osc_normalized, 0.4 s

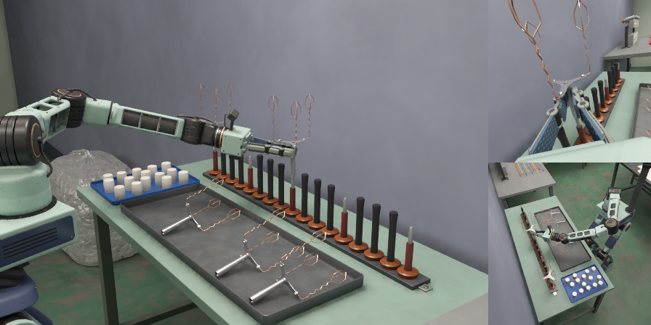R 722 -189 201, 47 -87 -16, -88 -48 1, 13. Base. Camera -505 -1156 696, 70 64 -32, 67 -74 -2

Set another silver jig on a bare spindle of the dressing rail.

[0.000, 0.001, -0.170, 0.010, -0.008, -0.001, 1.00, 0.000, 0.000, 0.000]
